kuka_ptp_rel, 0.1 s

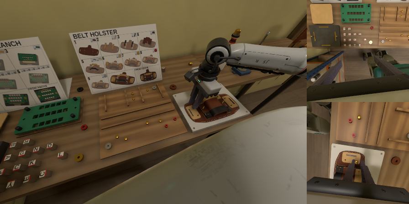R joints 71 79 -76 124 -96 88 -38, 353 -346 40, 0 0 -100, 99 -13 0, 23. L joints 142 68 -100 117 127 -114 56, 300 309 314, 0 0 -100, 0 -100 0, 128. Torso joints 369. Base. Head -25 52. Camera 138 -32 473, 56 -26 -79, -43 -90 0

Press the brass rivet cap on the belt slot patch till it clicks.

R: PTP_REL {A1 2.06, A2 -0.36, A3 -2.41, A4 -0.76, A5 0.10, A6 -0.56, A7 -0.27}
L: PTP_REL {A1 0.00, A2 0.03, A3 0.01, A4 0.05, A5 0.00, A6 0.01, A7 0.02}
